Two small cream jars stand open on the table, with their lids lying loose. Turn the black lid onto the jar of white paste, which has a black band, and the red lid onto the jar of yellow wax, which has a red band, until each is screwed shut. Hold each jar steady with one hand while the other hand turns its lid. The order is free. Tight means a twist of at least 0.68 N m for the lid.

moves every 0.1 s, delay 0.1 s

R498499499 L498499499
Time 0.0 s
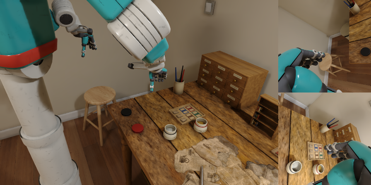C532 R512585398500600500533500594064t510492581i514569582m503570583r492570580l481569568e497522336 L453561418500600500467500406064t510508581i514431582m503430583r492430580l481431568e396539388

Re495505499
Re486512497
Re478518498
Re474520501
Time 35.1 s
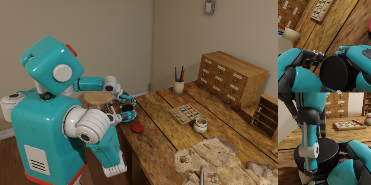C532 R483657450508548587599486499052t509500582i515561583m504562583r493560580l481560572e474654369 L483647449498600499410498457064t510506582i514432583m503432583r492432580l482433569e414608436

L501501499501446499500
L501503499500451499500i500499500
L500507498500466499500e520501486
R499502500 L499509498500481500500
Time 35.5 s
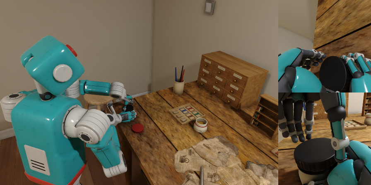C532 R483657449507548587599486499052t510500582i515561583m504562583r493560580l482560572e474654369 L484648449499600500461499408063t508504582i514432583m503432583r492432580l482433569e422608431

L499506499500492500500t501501500
Lt500493501i500504500m500505500r500505500l500502501
Li499500500
L498500500t500494500i500499500m500505500l500501501
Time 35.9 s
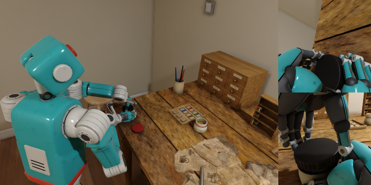C532 R483657449508549587599486499052t510500582i515561583m504562583r493560580l482560572e474654369 L484650449499600500472499404059t510502582i514433583m503434583r492435580l482434569e425608429

Rt504548482m499484497 Lt500497500m500499500r500505500l500501501
Lt500497500m500499500l500502501
Lt500496500r500505500l500503502
Lt500499500m500501500r499500500l500502501
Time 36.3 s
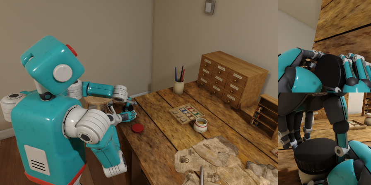C532 R483657449508549587599486499052t510500582i515561583m503562582r492560580l482560572e474654369 L484650449499600500471499404056t510498582i514431582m503434583r492438580l482436570e425609429

Lt501479498i499512503m500507500r500501500
Lt503461489i499522503m500512500r500503500
Lt505453480i499528501m500516499r501507500
L499500499500503500500
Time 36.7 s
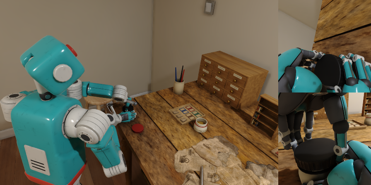C532 R483657449508549587599486499052t511500582i515561583m503562582r492560580l482560572e474654369 L484650449499600500471499404051t511495582i515434583m503435583r492438580l482438571e425609429

L498501499500513500500t505454477i498528499m500518498r501510500l500502501
L498501499500522500500i498526499
L498501500500526500500t503455477m501518498
L499501499500527500500
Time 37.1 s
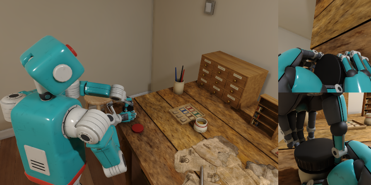C532 R483657449508549587599486499051t512500582i514561583m503562582r492560580l482560572e474654369 L484650449499600500451499413048t514494582i514437583m501436583r491440580l482439571e422609431

L499500499500527499500
L499500499499527499500t499455478r502509500
L499501499499528500500
L499501498500528500500t495455477m504517497r503505500
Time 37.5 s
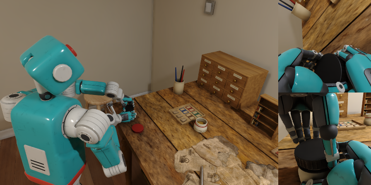C532 R484657449508549587599486498051t513500582i514561583m502562582r492560580l483559572e474654369 L483650449499600499421499438048t518494582i512436583m500437583r490442580l482440572e416609435

L499501498500528500500t493455477m504517498r504502500
Rt498547482i500470495m502484498r502491500 L500501498500526500500
L499501497500520500500
L499501496500514500500i503527499m505517497r504505500
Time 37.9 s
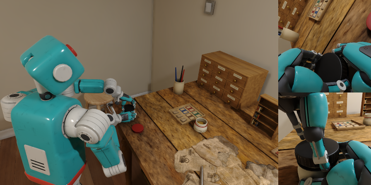C532 R484657449509548587599486498051t516501582i513562583m502562582r492560580l483559572e473654369 L483650449499600500405499470047t520493582i510435583m499437583r491441581l482440572e414610436

R499499499500500500500 L499499499500495500500r503509499
hold
Rt496547481i500469495l492499500
Li502525500m505516498
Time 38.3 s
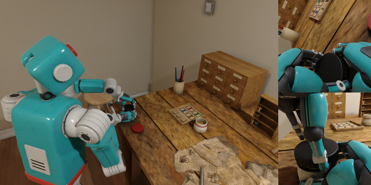C532 R484657449511548587599485496051t514501582i514562583m502562582r492560580l482558572e473654369 L483650450499600500406499466047t519494582i513437583m500438582r492441580l482440572e414610436

hold
Rt496547482l493498500 L499500498500504500500
L499500498500508500500
L499500498500511500500
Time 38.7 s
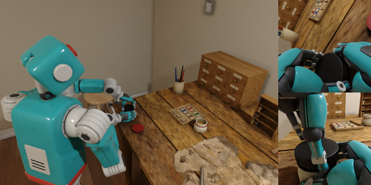C532 R484657449511548587599485496051t514501582i513562583m502562582r492560580l482558572e473654369 L484650450499600500405499469048t520494582i514436583m501438583r493441580l482440572e414610436

L498500498500512500500
Rt495548481l494499500 L498500498500511500500r501506500
hold
Lr502504500
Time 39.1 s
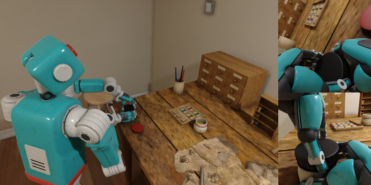C532 R484657449511548587599485495051t514501582i512562583m502562582r492560580l482558572e473654369 L483650450499600500402499481047t523493581i514436583m501438583r492442580l482440572e414611435

hold
Lr502505500
Rt493542486i502474497m503486499r502492500 L499499497500498500500t486460483i502521500m505514498
Rt491538489i503477498m503487499r502493500 L499499497500488500500t484464487i503518501m505512499
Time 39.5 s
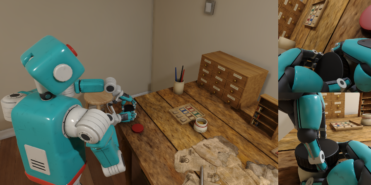C532 R484657449512548587599485495051t513501582i512562583m502562582r492560580l482558572e473654369 L483650450499600500402499480047t523493582i514436583m501438583r493441580l482440572e414611435

Rt490534491i503479499m503488499r502494500 L498499497500487500500t492478496i501509501m503507500r501503500
Rt490531493i502480500m503488500l494500500 L498499497501494500500t502499500i499500500m499500500r499500500
Rt491529494i501481500m502489500r501493500 Lt503501500i499498500m499498500r500498500l500498499
Rt492528495i500483500r500493500l495500501 L499499498500501500500t501503500i500497500m500496500r500496500l500496498
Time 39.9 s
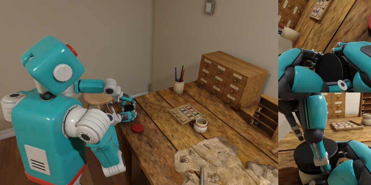C532 R484656449510548587599486496052t507501582i517562583m505563583r494562580l481558572e473654369 L483650449500600500406500466050t523495582i513435583m500437583r492441581l482440572e414610436

Rt495527496i498484500m500490499r499494500l497499501 Lt498510499m501493500r501491500l500494497
Rt497526496i498485500m499490499l498498501 Lt491512499i500498499m501496500r500493500
Rt499525497i497486500l499498500 Lt489511499m501499500
L499500499t488508498i501500500l499496498
